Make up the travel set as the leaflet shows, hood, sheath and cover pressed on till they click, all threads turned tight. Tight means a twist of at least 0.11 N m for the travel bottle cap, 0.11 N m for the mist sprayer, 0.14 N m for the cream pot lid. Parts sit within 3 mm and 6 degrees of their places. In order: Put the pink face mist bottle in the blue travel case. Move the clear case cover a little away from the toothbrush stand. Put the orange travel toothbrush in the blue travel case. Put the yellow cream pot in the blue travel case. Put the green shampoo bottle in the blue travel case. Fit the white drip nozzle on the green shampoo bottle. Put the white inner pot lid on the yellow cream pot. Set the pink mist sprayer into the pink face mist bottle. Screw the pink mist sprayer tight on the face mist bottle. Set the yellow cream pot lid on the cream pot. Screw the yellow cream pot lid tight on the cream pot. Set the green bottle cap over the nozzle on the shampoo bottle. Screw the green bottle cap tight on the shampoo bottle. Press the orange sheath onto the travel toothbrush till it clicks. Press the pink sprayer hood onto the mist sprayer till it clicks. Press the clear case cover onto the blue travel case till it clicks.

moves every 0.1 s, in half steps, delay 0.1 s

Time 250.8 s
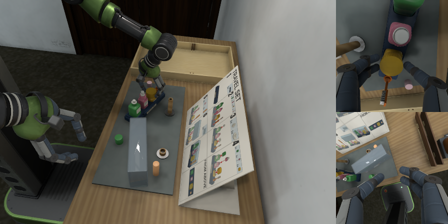C545 R451608326542591506467521408031t500475645i512523646m488524647e355571361 L488658435505600498406505534048t500532645i512468647m488468647e428560448

L496498499499366502500
L496498499499402502500
hold
L497498500
hold
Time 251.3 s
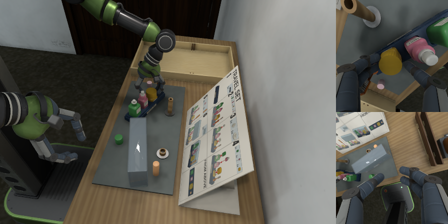C545 R450608326542591506467521408031t500475645i512523646m488524647e355571361 L488658434504600501407504464049t500534646i512468647m488468647e426561453

L499498502500498500500
hold
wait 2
Lt500494500i500505500m500506500
L498500499500502500500
Lt500494500i500506500
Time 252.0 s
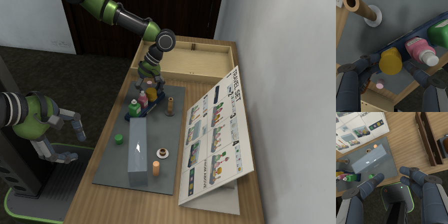C545 R450608326542591506467521408031t500475645i512523646m488524647e355571361 L488658435504600501408504462044t500531646i512469647m488470647e426561453

L498500499500506500500t500498500i500501500m500501500
L497500500500522500500t500494498i500504499m500505499
L497502500500542500500t500489497i500508498m500508498
L499502502500568500500t500486496i500511497m500511497
L499502502500584500500i500511497m500511497
